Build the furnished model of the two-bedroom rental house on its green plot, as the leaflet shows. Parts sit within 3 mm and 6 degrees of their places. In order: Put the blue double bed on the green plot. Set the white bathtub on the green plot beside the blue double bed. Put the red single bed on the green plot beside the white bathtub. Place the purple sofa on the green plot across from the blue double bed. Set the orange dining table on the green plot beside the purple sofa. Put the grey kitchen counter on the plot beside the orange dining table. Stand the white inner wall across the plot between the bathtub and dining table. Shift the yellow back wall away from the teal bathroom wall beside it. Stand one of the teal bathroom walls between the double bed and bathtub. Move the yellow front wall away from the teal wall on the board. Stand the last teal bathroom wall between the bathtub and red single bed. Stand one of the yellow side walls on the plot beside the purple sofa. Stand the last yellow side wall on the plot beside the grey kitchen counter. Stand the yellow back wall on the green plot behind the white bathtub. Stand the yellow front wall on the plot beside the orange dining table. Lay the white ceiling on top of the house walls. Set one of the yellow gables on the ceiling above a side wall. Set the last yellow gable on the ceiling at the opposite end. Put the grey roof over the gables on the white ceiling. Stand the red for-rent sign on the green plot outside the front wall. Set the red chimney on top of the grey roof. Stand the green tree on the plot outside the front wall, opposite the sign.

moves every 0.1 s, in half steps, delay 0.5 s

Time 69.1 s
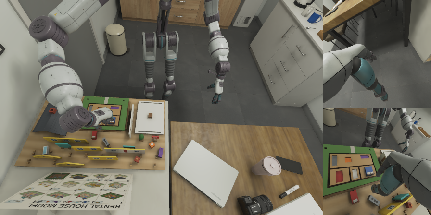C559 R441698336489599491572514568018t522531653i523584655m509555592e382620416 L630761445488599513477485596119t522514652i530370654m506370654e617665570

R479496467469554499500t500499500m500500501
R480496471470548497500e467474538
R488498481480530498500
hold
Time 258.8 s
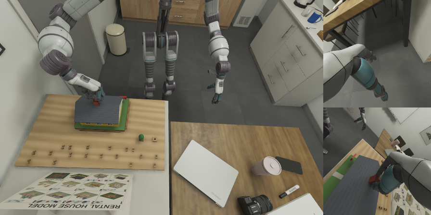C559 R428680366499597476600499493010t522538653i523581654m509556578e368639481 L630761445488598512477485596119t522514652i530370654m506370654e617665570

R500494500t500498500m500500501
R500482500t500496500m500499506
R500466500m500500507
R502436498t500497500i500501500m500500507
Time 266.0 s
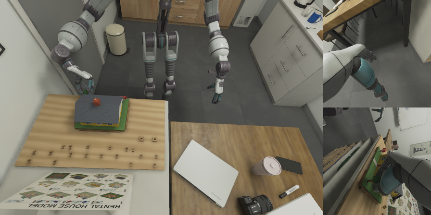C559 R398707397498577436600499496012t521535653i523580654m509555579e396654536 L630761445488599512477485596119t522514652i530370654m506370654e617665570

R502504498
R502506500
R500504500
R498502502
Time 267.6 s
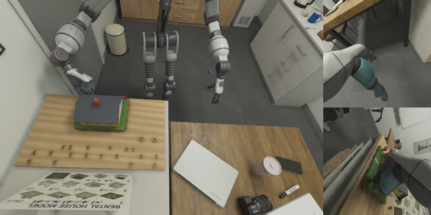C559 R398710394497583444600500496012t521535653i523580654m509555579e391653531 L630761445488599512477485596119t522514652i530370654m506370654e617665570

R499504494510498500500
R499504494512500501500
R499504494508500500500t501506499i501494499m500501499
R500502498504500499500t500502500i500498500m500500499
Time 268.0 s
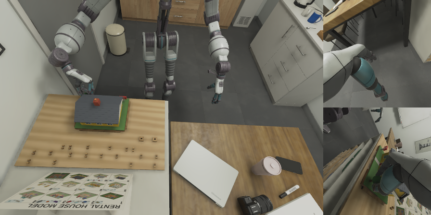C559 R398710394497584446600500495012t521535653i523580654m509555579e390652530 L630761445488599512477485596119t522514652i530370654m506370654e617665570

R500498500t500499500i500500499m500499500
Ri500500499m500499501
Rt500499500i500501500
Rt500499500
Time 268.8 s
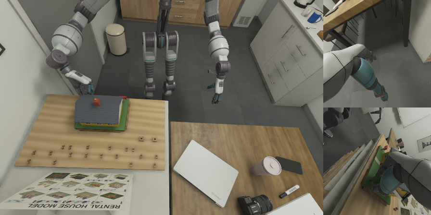C559 R398711393498588452600500496015t521533653i523582654m509555579e386651525 L630761445488599512477485596119t522514652i530370654m506370654e617665570

R500472516i500502500m500500507
R501460515m500500507
R501446506m499500506
R502420502
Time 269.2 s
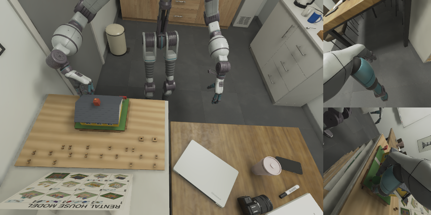C559 R398711393498588452600500496019t521530653i523584654m509555580e386651525 L630761445488599512477485596119t522514652i530370654m506370654e617665570

R498392508t500497500i499503500m500500502
R499386533t500494500i499506500m500500501
R501394558t500491500i499509500m500500501
R501406580t500489500i499510500
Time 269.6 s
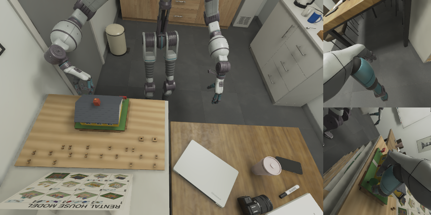C559 R398704396498588452600500496021t521529653i523587654m509554589e385649528 L630761445488599512477485596119t522514652i530370654m506370654e617665570

R501416588t501489500i500510500
R500436572t501489500i500510500
R500458547i500507500
R499480522i500504500
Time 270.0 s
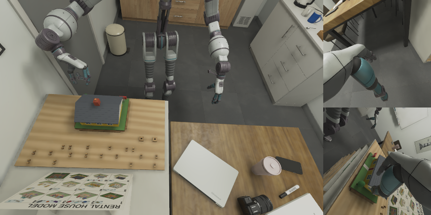C559 R398682400498588452600500496027t521525653i522592654m508554592e381642531 L629761445488598512477485596119t522514652i530370654m506370654e617665570

hold
hold
hold
hold
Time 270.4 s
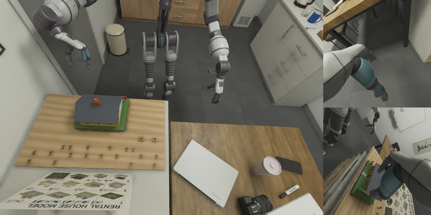C559 R399665417498587451600500496049t522510653i521606655m508554593e387636547 L630761445488599512477485596119t522514652i530370654m506370654e617665570

hold
hold
hold
hold
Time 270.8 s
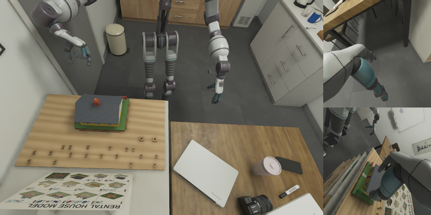C559 R398664418498588452600500496051t522509653i521607655m508554593e387635548 L629761445488599512477485596119t522514652i530370654m506370654e617665570

hold
hold
hold
hold
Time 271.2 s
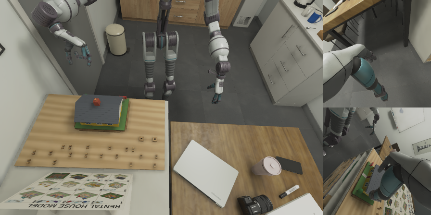C559 R399664418498588452600500496051t522509653i521607655m508554593e387635548 L630761445488599512477485596119t522514652i530370654m506370654e617665570

hold
hold
hold
hold
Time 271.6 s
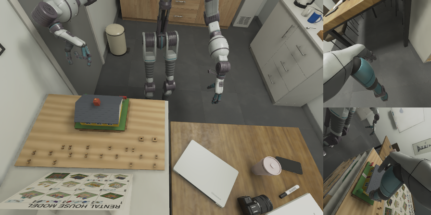C559 R398664418498588452600500496051t522509653i521607655m508554593e387635548 L630761445488599512477485596119t522514652i530370654m506370654e617665570

done
